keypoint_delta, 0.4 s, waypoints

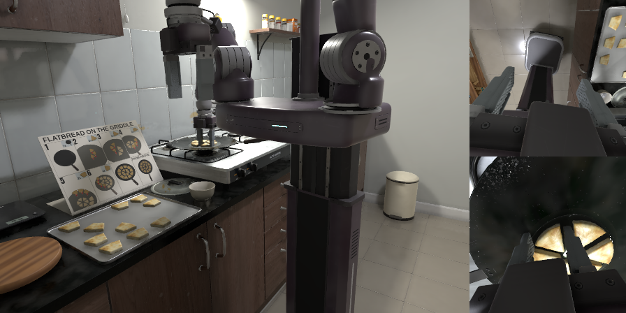R -139 312 1397, 0 100 0, -93 0 36, 46. L -90 39 632, 0 100 0, -68 0 74, 94. Base. Camera 464, -1 26 97, 100 4 0

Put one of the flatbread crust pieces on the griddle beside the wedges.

R500481499500501501500501501 L500500500500500500500500500
